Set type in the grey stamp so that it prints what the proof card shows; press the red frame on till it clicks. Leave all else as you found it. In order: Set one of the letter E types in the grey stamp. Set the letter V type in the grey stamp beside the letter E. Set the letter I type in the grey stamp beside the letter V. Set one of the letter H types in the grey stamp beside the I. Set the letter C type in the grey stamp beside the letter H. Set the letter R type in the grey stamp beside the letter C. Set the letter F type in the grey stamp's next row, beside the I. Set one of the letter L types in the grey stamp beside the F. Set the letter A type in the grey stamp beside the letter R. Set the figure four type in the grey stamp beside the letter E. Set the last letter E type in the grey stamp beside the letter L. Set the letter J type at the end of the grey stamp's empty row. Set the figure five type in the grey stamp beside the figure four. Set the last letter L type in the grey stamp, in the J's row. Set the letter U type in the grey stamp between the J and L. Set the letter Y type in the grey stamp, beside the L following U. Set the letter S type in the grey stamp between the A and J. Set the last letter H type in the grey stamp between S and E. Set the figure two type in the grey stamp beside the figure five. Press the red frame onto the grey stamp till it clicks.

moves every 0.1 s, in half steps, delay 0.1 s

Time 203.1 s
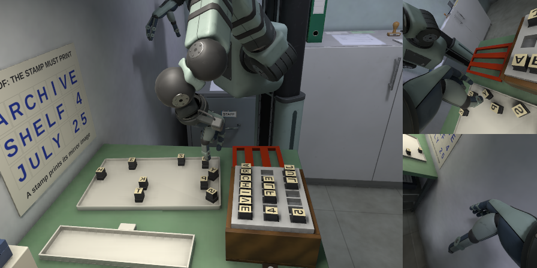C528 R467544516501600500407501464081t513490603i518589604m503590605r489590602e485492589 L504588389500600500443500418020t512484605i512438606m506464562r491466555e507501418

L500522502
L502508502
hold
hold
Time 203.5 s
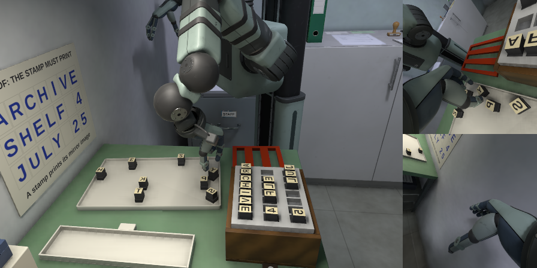C528 R467544516501600500407500464081t513490603i518589604m503590605r489590602e485492589 L503594390500600500441500420020t512484605i512438606m506464562r491466555e502505419

hold
Lt500496500i500504500
Lt501493499i501508499
Lt500498500i500503500
Lt500499500
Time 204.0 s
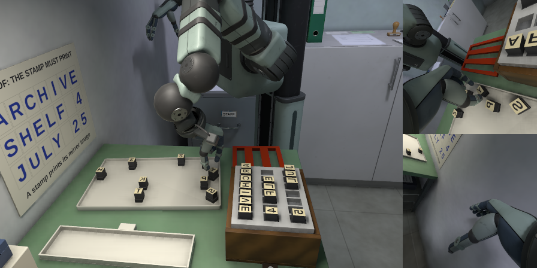C528 R467544516501600500407500464081t513490603i518589604m503590605r489590602e485492589 L503594390500600500441500420013t513479604i513443605m506464562r491466555e502505419

hold
hold
hold
hold
hold
L502500500
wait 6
L503504504
L503510506500498500500
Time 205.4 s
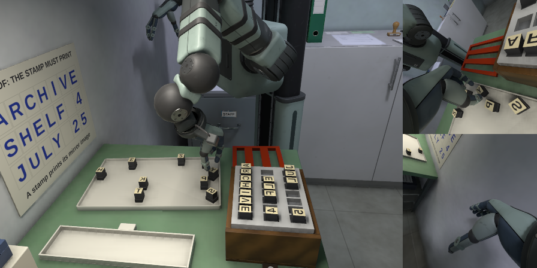C528 R467544516501600500407500464081t513490603i518589604m503590605r489590602e485492589 L503594390500600500441500419014t513480605i513442606m506464562r491466555e502505419

L503518506
L503524504500496500500
L503520504
L502514502
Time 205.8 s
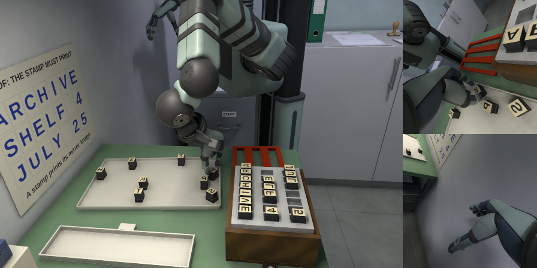C528 R467544516501600500407500464081t513490603i518589604m503590605r489590602e485492589 L503598390500600500442500419014t513480605i513442606m506464562r491466555e500507419

hold
hold
hold
L500500502t500496500i500505500
Lt500495500i500507500
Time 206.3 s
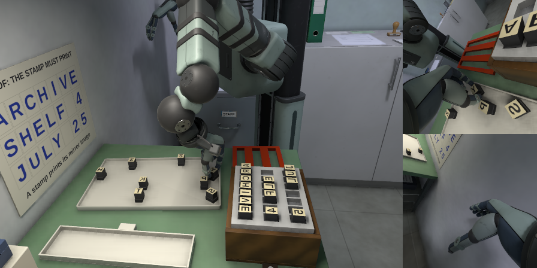C528 R467544516501600500407500464081t513490603i518589604m503590605r489590602e485492589 L503600390500600500443500418014t513480605i513442606m506464562r491466555e499509418

Lt500495500i501507500
Lt500495500i501505500
Lt500497499i501505498
L502496502t500493498i501509497m500500499r500500499
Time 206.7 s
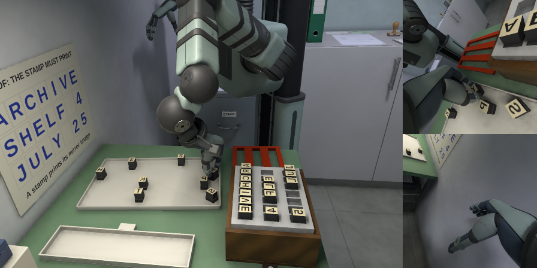C528 R467544516501600500407500464081t513490603i518589604m503590605r489590602e485492589 L503600391500600500443500418008t513476605i513447606m506464562r491466555e499509418

L502488502t501489496i502512495m500500497r500500497
L502474502t501487496i502512496
L502450502m500500497r500500498
L502430500500498500500m500500497r500500498
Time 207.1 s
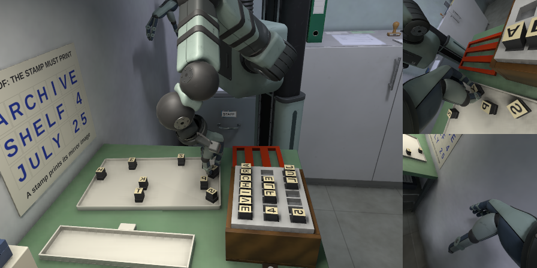C528 R467544516501600500407501464081t513490603i518589604m503590605r489590602e485492589 L503598391500600500443500418007t513476604i513449605m506463560r491466553e500507419

L509418494500490500500r500500498
L516418487500478500500
L526434475500462500500m500500497r500500498
L534458463500448500500
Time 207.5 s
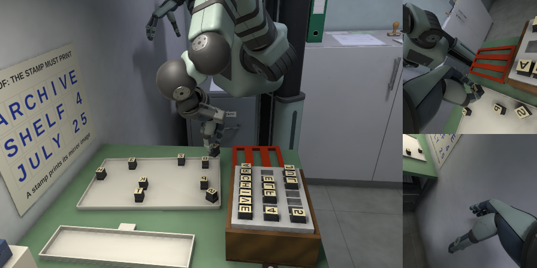C528 R467544516501600500407501464081t513490603i518589604m503590605r489590602e485492589 L505581389500600500449500414006t513475604i513449605m506463557r491466551e514497417

L539478456500436500500t502488497r500499498
L540492454500430502500m500499498r500499498
L542498454500428502500
L545498455500426500500
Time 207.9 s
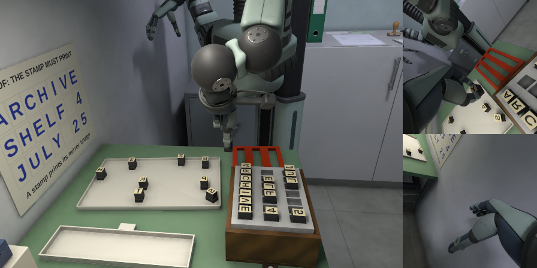C528 R468543515501600500407500464081t513490603i518589604m503590605r489590602e485492589 L512575380500600500491500400007t513475604i513449605m506463554r491466548e538495406

L545498455498426500500r500499499
L543498456498428500500
L542498454500428500500
L542498454500428500500
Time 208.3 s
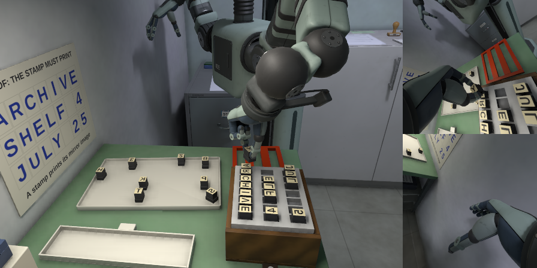C528 R468543516501600500407500464081t513490603i518589604m503590605r489590602e485492589 L521575370500600500545500410007t513475604i513449605m506462553r491465547e554498402

L541498456500428500500
L541496456500430502500
L541496458500432502500
L538498461500434500500
